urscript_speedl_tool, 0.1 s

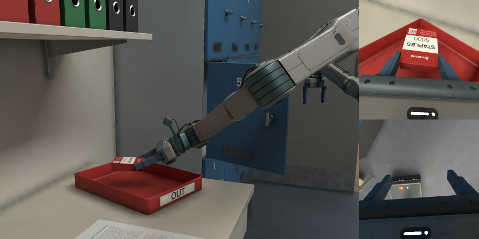R 701 270 1938, 0 100 0, 91 0 42, 110. L -130 370 1184, -90 43 -3, -3 0 100, 71. Camera 1256, 0 19 98, 100 0 0

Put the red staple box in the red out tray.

speedl(in_tool([0.000, 0.000, 0.000, 0.00, 0.00, 0.00]), a=5) # right
rq_move(0) # right
speedl(in_tool([-0.077, -0.053, 0.081, -0.06, -0.01, 0.06]), a=5) # left
rq_move(114) # left
